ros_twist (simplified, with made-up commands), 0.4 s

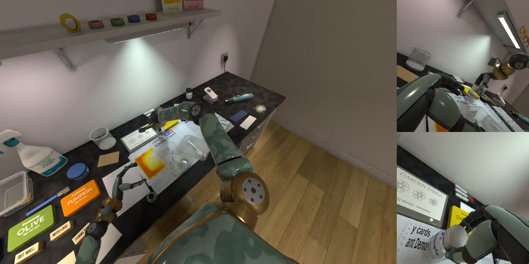R 543 -318 851, 0 0 -100, 81 -58 0, 37, tips 13 12 104, 18 63 105, 2 61 105. L 427 -97 872, -23 -96 -13, -97 24 -5, 72, tips 13 3 104, 18 -82 105, 3 -82 105. Camera 105 -64 1387, 38 -52 -76, -80 -60 0

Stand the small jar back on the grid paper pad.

right_twist: {linear: {x: 0.002, y: -0.003, z: -0.013}, angular: {x: 0.00, y: 0.00, z: 0.01}}
right_gripper: {position: 0.022}
right_thumb: {thumb_x: -0.002, thumb_y: -0.014, thumb_z: 0.003}
right_index: {index_x: -0.001, index_y: 0.007, index_z: 0.001}
right_middle: {middle_x: 0.001, middle_y: 0.004, middle_z: 0.000}
left_twist: {linear: {x: 0.000, y: 0.000, z: 0.000}, angular: {x: 0.00, y: 0.00, z: 0.00}}
left_gripper: {position: 0.073}
left_thumb: {thumb_x: 0.000, thumb_y: 0.000, thumb_z: 0.000}
left_index: {index_x: 0.000, index_y: 0.000, index_z: 0.000}
left_middle: {middle_x: 0.000, middle_y: 0.000, middle_z: 0.000}
